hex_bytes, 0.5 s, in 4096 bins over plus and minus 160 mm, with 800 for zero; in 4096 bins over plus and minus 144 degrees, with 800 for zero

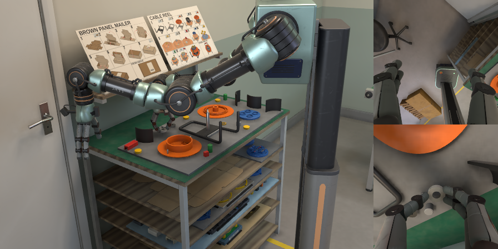R -144 805 1826, -3 100 8, -94 0 -35, 27, tips 0 -22 145, 12 22 146, -12 22 146. L -335 585 1209, 0 100 0, 15 0 99, 126, tips 0 75 145, 12 -74 147, -12 -74 147. Base. Camera 853, -1 40 92, 100 4 0

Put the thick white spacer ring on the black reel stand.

91D3BF49E802802851EA18008427EA8007C17E88007D87F67FB8007FD800800800000800800800800800800800800800800800800
